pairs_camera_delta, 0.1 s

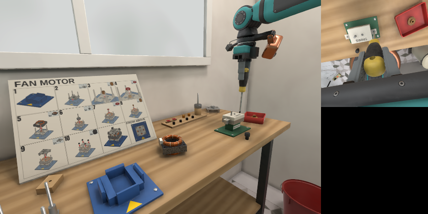R 355 -129 624, 5 97 22, 81 -17 57, 31. Camera 262, -5 -97 -22

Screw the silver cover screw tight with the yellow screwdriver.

position x=+1 y=-4 z=+0 rotation rx=-0.8 ry=-16.0 rz=-3.7 grip=-10
